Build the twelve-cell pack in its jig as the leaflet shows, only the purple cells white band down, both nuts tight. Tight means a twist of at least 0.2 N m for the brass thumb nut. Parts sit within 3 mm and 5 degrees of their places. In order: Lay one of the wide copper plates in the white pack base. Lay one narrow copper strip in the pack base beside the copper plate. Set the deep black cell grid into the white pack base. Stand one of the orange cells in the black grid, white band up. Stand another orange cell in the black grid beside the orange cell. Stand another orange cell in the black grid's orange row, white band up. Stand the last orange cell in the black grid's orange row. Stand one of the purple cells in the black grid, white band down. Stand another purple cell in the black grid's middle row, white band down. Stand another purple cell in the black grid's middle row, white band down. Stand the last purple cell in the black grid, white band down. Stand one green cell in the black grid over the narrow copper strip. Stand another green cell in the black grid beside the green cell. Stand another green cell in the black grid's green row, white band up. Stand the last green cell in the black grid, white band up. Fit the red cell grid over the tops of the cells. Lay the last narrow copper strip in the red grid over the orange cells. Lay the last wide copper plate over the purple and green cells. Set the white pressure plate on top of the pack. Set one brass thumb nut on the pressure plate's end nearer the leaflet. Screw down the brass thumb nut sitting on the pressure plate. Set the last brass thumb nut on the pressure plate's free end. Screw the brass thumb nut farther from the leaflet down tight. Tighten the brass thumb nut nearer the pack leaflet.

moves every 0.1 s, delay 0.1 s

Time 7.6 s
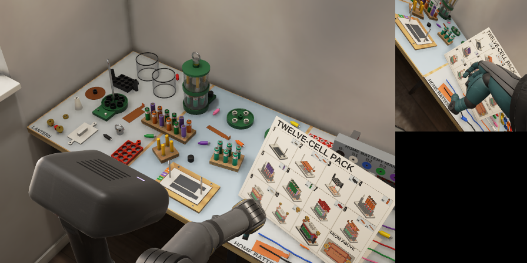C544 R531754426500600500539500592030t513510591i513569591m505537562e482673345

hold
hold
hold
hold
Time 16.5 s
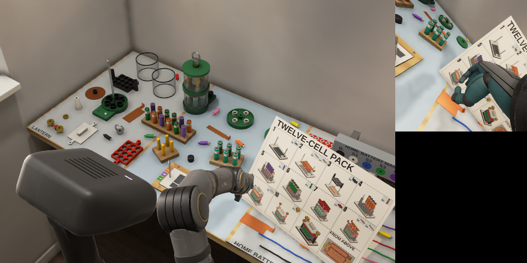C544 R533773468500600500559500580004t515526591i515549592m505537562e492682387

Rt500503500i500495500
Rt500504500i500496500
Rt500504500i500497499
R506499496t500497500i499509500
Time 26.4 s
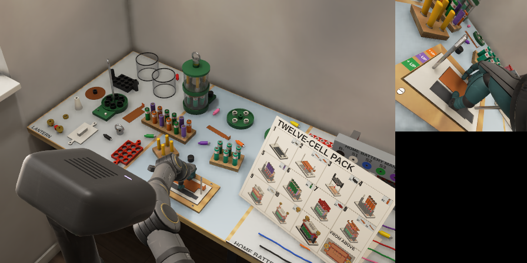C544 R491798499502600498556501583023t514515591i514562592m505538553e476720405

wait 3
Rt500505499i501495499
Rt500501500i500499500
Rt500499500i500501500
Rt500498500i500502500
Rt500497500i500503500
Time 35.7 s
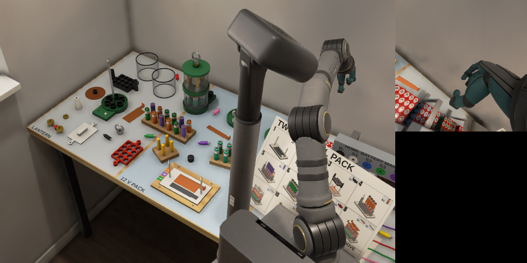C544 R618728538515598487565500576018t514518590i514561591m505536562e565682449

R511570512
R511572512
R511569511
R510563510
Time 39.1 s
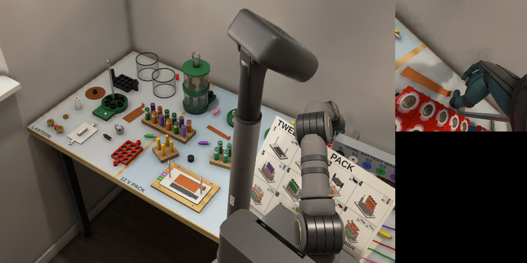C544 R624790544509599492570500571018t514518590i514561591m505536562e574703466

hold
hold
hold
Re506498499
hold
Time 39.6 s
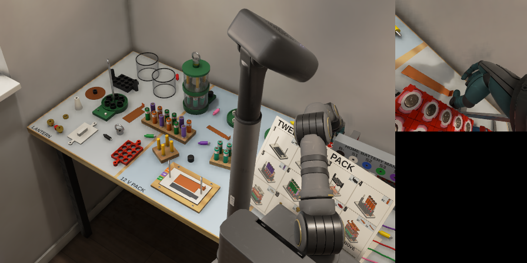C544 R624790544509599492570499572018t514518590i514561591m505536562e574704466

Re514496497
hold
hold
hold
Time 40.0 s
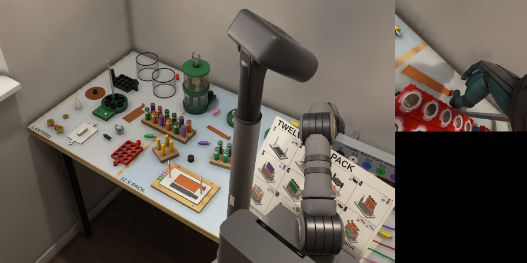C544 R624790544509599492570500572018t514518590i514561591m505536562e578703465

Re506499499
hold
hold
hold
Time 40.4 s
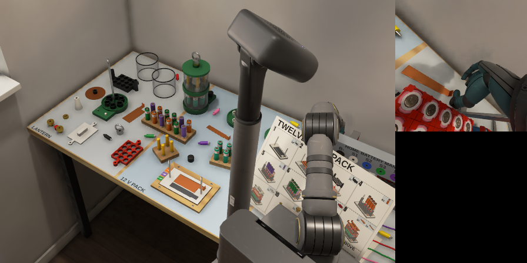C544 R624790544509599492570499572018t514518590i514561591m505536562e579702465

R500508499499500501500
R500516499499500502500
R500522498
R500521498
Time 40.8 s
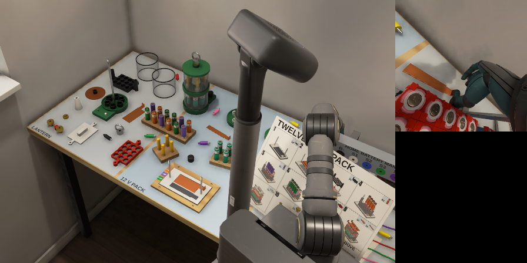C544 R624793544508599491570501572018t514518590i514561591m505536562e579703465

R499518497
R499513498
R499510498
R500507498
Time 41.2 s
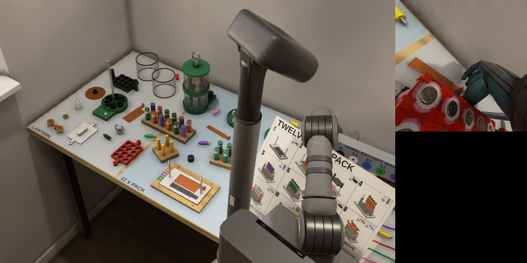C544 R623799543508599491570501572018t514518590i514561591m505536562e579707467

hold
R501502499
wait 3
R501501499
hold
hold
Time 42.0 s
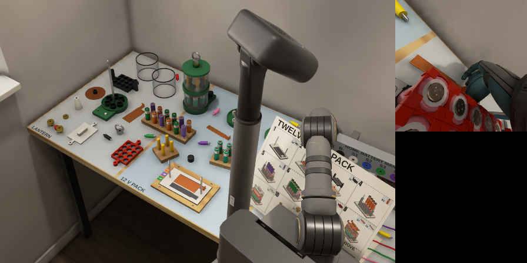C544 R623800543508599491570501572018t514518590i514561591m505536562e579708467

R501502499i499500501
hold
hold
R500503499
hold
Ri499501502
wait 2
Rt500505500i500496501
R500502499
Rt501504500i501495500
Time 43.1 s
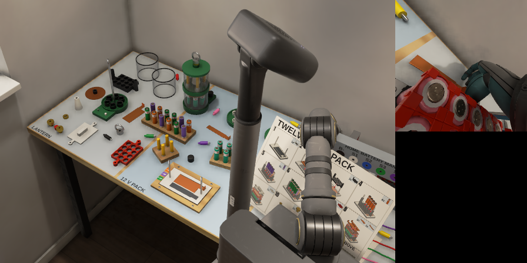C544 R623800543508599492570501572015t514520591i514559591m505536562e579708468

R500501499t501503500i501495500
Ri500496501
Rt500502500i500496501
Rt500502500i500496501
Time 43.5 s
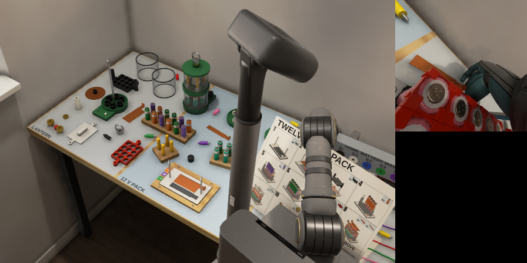C544 R623800543508599491570501572009t515524591i515554591m505536562e579708468

Rt500503500i501495501
Rt500503500
Rt500503500i500495501
Rt500500499i500499499
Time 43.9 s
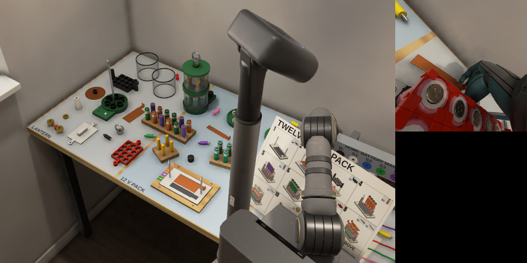C544 R623800543508599491570501572005t515526591i515550592m505536562e579708468

Rt500502498i500497498m500500499
Rt500505497i501495497m500500497
hold
Rt501506498i501494498m500500497
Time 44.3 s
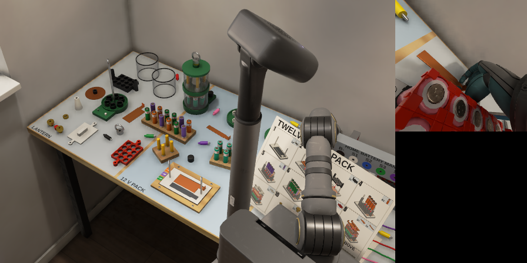C544 R623800543508599491570501572004t515526590i515549591m505536560e579708468

Rm500500497
hold
Rm500500497
hold
hold
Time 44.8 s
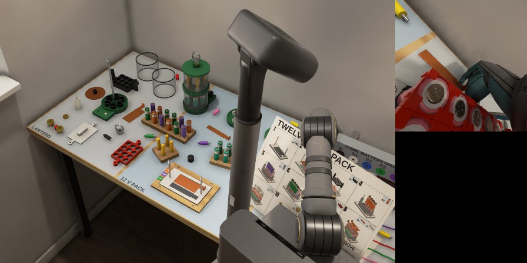C544 R623800543508599491570501572004t515526590i515549591m506537556e579708468

Rt500503499i500497499
Rt500500499i500499500m500500501
Rt500499500i500501500
Rt500498500i500502500
Rt500497500i500503500
Rt500496500i500504500
Rt499493500i498512500m500500503
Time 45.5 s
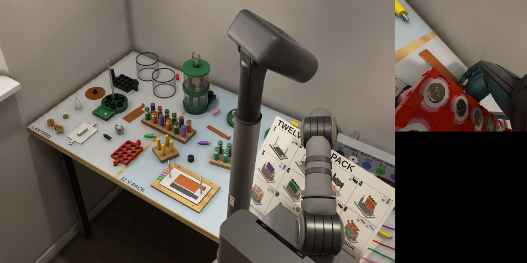C544 R623801543508599491570501572007t515524590i515550590m506536556e579708468

Rt499496501i498513501m500500504
Ri498512501m500500505
Ri499508501
R501500499i499505501
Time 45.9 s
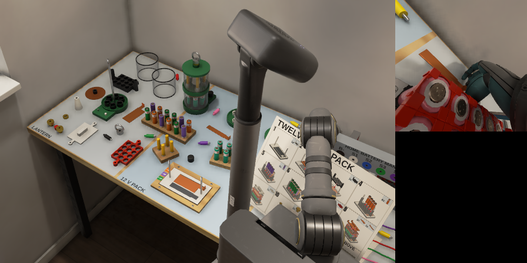C544 R623800543508599491570501572017t514519591i514562590m506536561e579708468

Rt500502499i500500501
Rt500504499i500495500m500500499
Rt501507498i501492499m500500497
hold
Rt500503499m500500497
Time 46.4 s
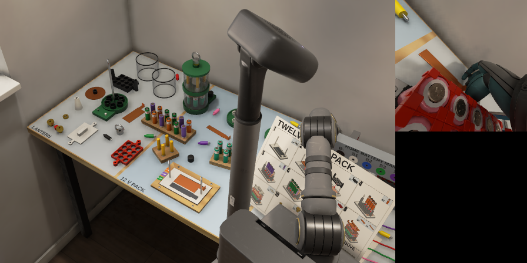C544 R623801543508599491570501572011t514524589i514558590m506536560e579708468

Rt499494502i499503502m500500503
R501495500t499493502
R500491501
R493492507502497502500
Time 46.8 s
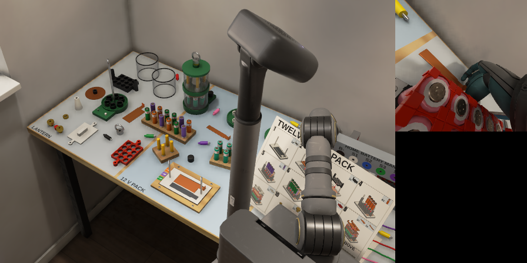C544 R623800543508599491570501572013t514521590i514558591m506536561e579708467

R484494513505494504500
R476497518507492506500
R474498519508492507500
R480499514506494505500
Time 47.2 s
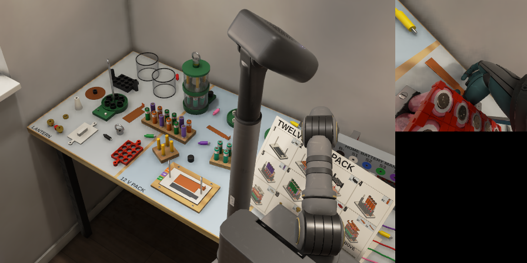C544 R618798547504600496566501576016t514519591i514560592m506536562e579706467

hold
hold
R499500500500499501500
hold
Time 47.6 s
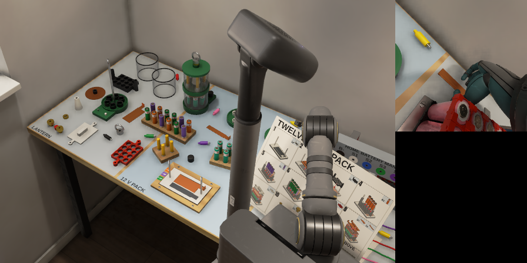C544 R614798550501600500563500578016t514519591i514560592m506536562e580706467

R501499500
hold
hold
hold
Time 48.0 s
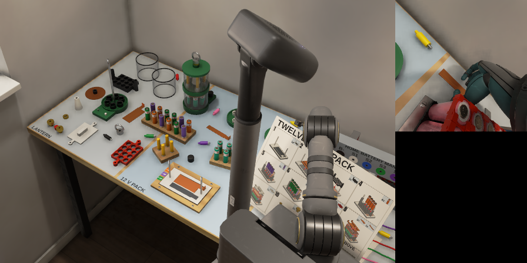C544 R614798551500600500562500578016t514519591i514560592m506536562e580707467

R501502499502500500500
R501504500
R501506500502500499500
R501506500
R501505499
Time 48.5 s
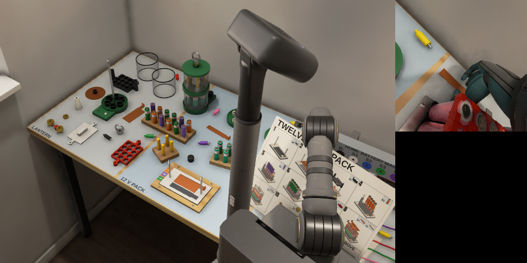C544 R614799551500600501562499578016t514519591i514560592m506536562e580707467

hold
R501501499
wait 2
R501501499t501505500i501495500
hold
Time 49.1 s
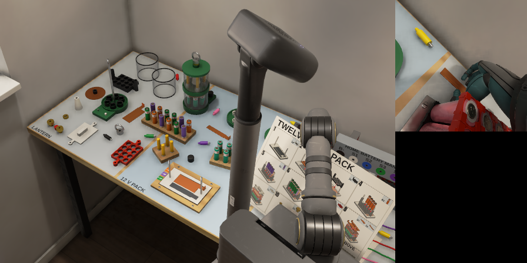C544 R614800551501600502562498578016t514519591i514560592m506536562e579708468

Ri501495500
Ri500495500
R501501499i500495500
Rt500502500i500495500
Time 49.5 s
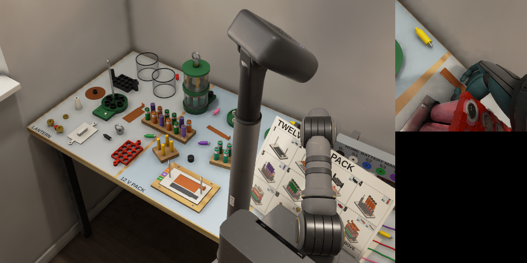C544 R614800551501600502562498578009t514524591i515553591m506536562e579708468

Rt500503500i500495500
Rt500501500i500499500
R501502499t500501499i500498499
R501502499t501503498i501497498m500500498
Rt500503498m500500497
Rt500504499i501495499
Rm500500497
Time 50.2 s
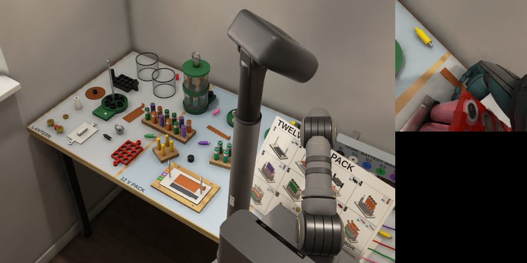C544 R614801551501600502562498578006t515525590i515551591m506537561e579708468

hold
hold
R501499499
R501496499
R501492499
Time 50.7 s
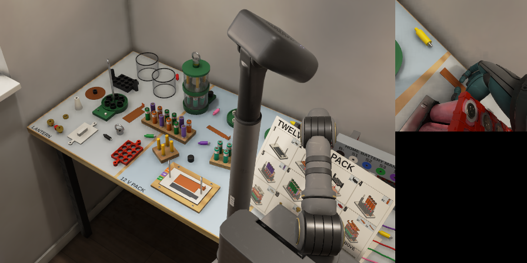C544 R614800551501600502562498578006t515524591i515551592m506537558e579708468

R501488499t500504498i500495497m500500499
R501486500499500501500
R501483501t501507497i501493496m500500498
R501474502
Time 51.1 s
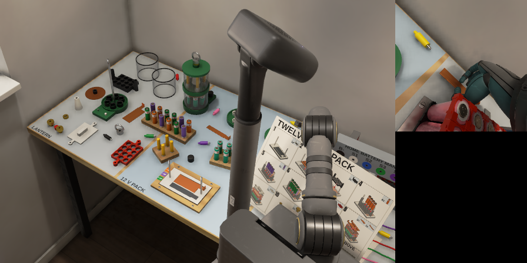C544 R614798551501600501562498578006t514524591i515550592m506537557e579706467

R501461501499500501500t501508497m500500497
R501446500
R501435499
R500429499
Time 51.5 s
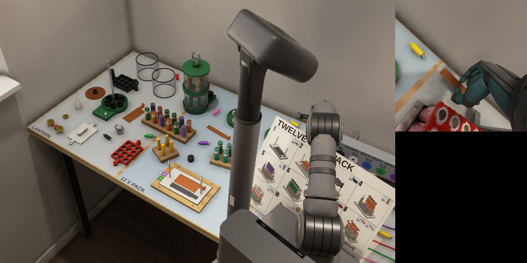C544 R614788551500600500562500578006t515524591i515550592m506537554e581701464

R500426497i501492496m500501499
R498425495
R496425492
R493426488
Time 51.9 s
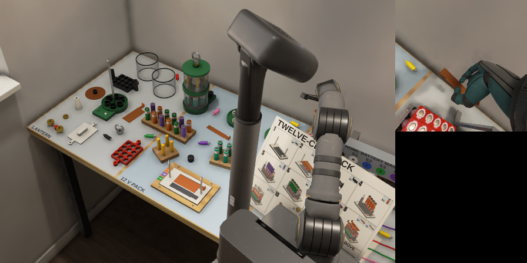C544 R614762551500600500562500578007t515524591i515550592m506537553e582689455

R491426486
R491428484
R491430484
R491436485
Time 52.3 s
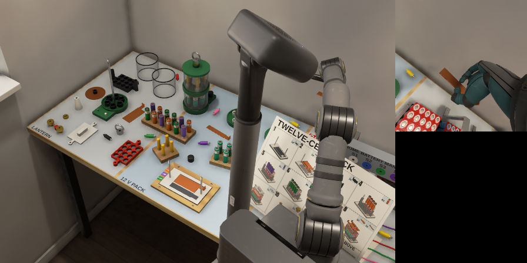C544 R611742547500600500562500578007t515524591i515550592m506538553e581683449

R492445486
R495463490
hold
hold
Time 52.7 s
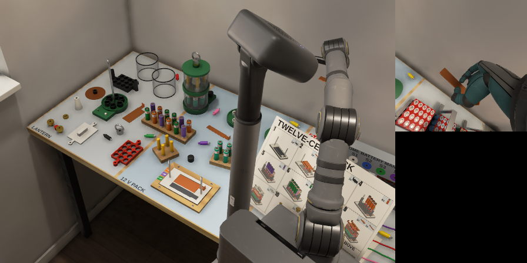C544 R609723543500600500562500578007t515524591i515550592m506538553e580678443

hold
R501499500
hold
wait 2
B497500500
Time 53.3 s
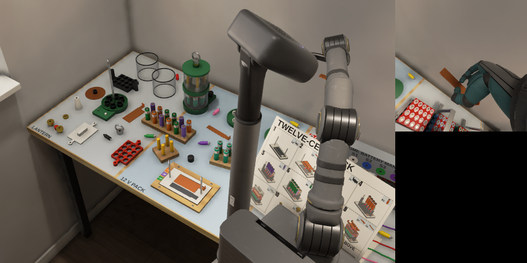C544 R608722543500600500562500578007t515524591i515550592m506538553e580678443

B487500500
B473499500
B458498500
R498497496 B447498500
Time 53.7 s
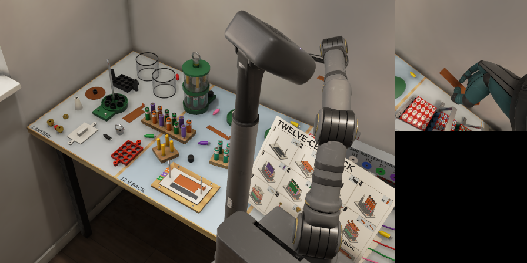C544 R606723540500600500562501578007t515524591i515550592m506538553e576678440

B440498500
B436498500
B436497500
B440498500
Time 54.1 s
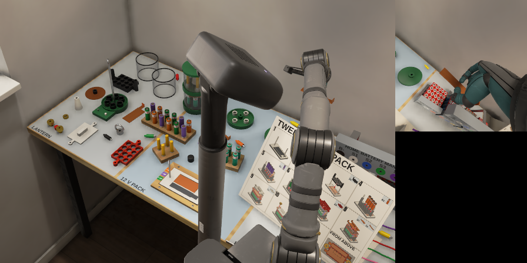C544 R588722522500600500562500578007t515524591i515550592m506538553e560678423

B448498500
B458499500
B471499501
B486500501
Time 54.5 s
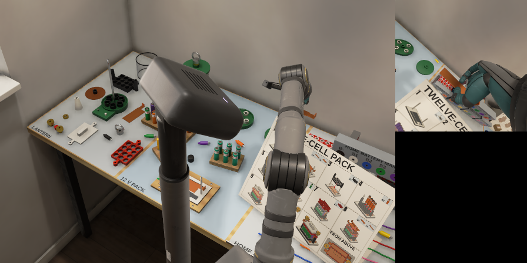C544 R573722506500600500562500578007t515524591i515550592m506538553e544678407

B495504502
B495514507
B488526513
B482538519
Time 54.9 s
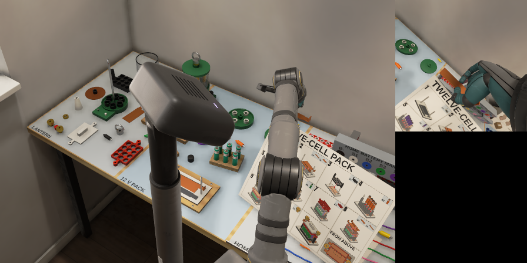C544 R568723505499600500562500579007t515524591i515550592m506538553e539678406

B477547524
B474554528
B472558530
B471561531
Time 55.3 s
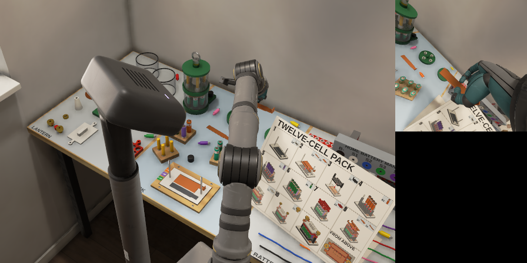C544 R534722516500600500555500583007t515524591i515550592m506538553e510678416

B471560530
B473556529
B476550526
B480542522
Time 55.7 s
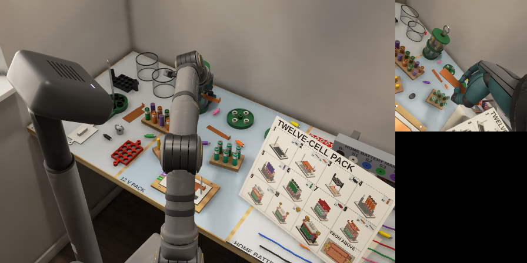C544 R499722525500600500549500587007t515524591i515550592m506538553e487678422

B485532516
B491520510
hold
hold
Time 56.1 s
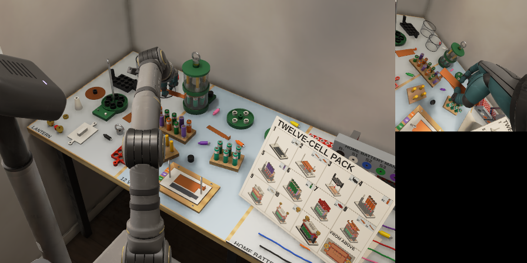C544 R476722529500600500544500590007t515524591i515550592m506538553e469678425

hold
hold
hold
hold
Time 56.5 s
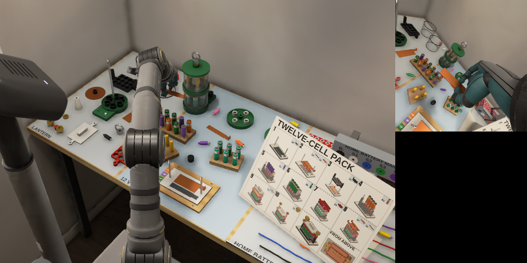C544 R477722529500600500544500590007t515524591i515550592m506538553e469678425

hold
R504513489500501500500
R507527478500502500500
R511543466500504500500t500508496
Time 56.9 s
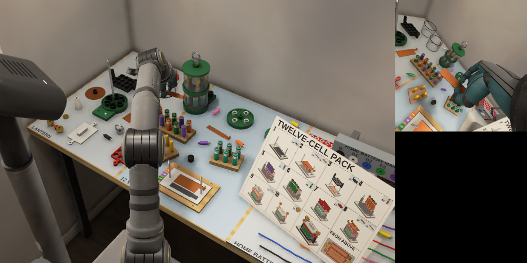C544 R477726527500600500545500589007t515524591i515550592m506538553e469677423

R513552459500505500500
R514558456500506500500
R513560455500507500500
R514560454500507500500
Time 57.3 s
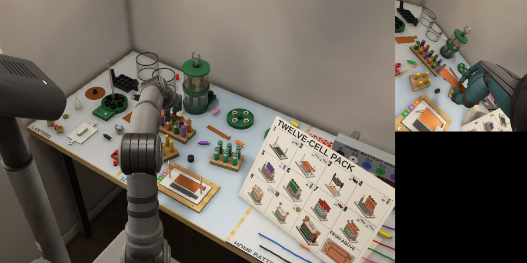C544 R481740516500600500550500587007t515524591i515550592m506538553e469673416

R514560454499507501500
R513560453499507501500
R513561455499507501500
R511564461500506500500
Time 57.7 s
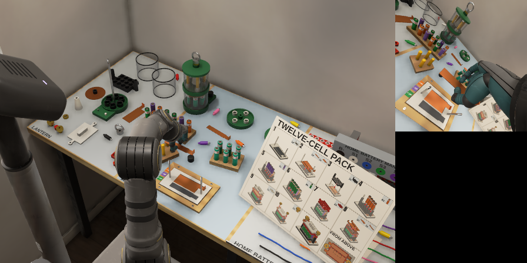C544 R485759501500600500556500583007t515524591i515550592m506538553e469671412

R509566470
R505565481
R503560490e471524539
R501554495499501500500e481525538
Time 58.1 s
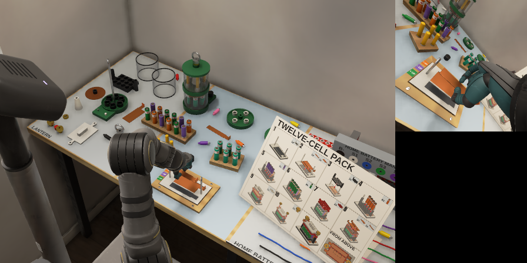C544 R488782492500600500560500580007t515524591i515550592m506538553e462676420

R501547497e496523534
R500535499e506517526
R500521500501500501500e507510515
Re505504507
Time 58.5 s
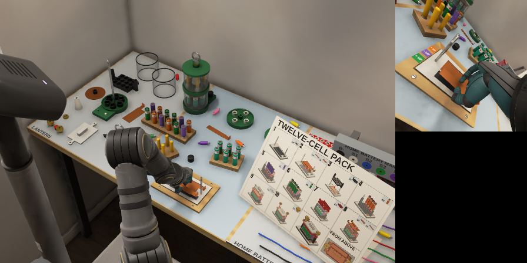C544 R488794491500600499560500580007t515524591i515550592m506538553e460681428

hold
hold
hold
hold
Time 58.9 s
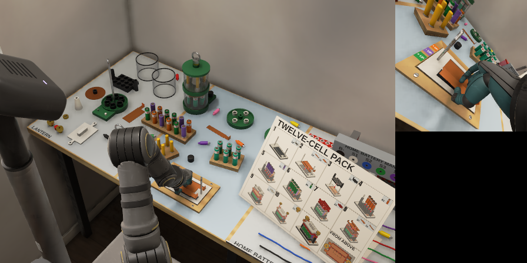C544 R488796492500600500560500580007t515524591i515550592m506538553e461682430

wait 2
R502501501498498499500
R503503502497496498500
R503505502497496497500i501493497
R502505501
R500504499
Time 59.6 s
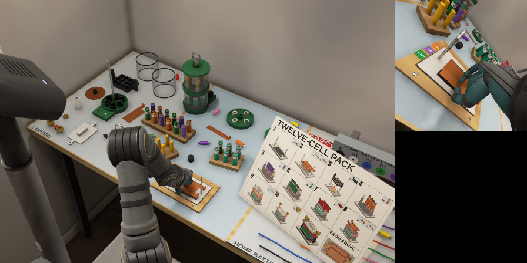C544 R488797492502600498557501582007t514524591i515550592m506538553e461683431

R499503498
hold
R500501500
R500500501
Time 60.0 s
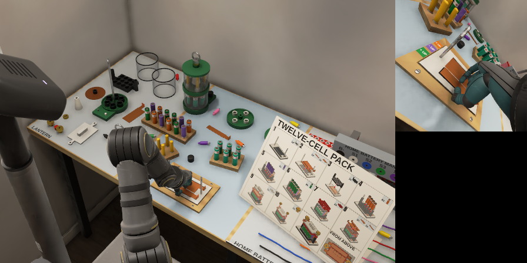C544 R488798492503600497557501582007t514525591i515550592m506538553e461684431

hold
R499500501
hold
hold
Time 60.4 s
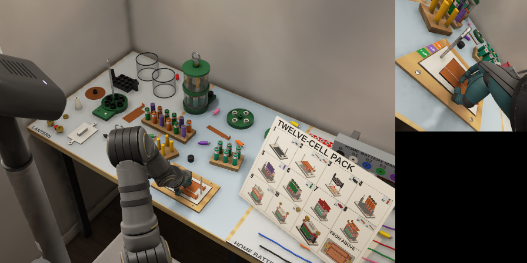C544 R488798492503600497557501582007t514525591i515550592m506538553e460684431

hold
Rt500506497i501494497
Rt500502499i500498499
Rt500499500i500501500
Rt500498500i500502500
Rt500497500i500503500
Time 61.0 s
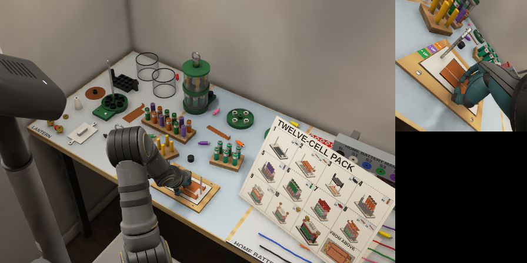C544 R487798492503600497557501582007t514524591i515551592m506538553e460684431

Rt500497500i500503500
Ri499504500
Rt500501500
Rt500501500i499503500m500500501
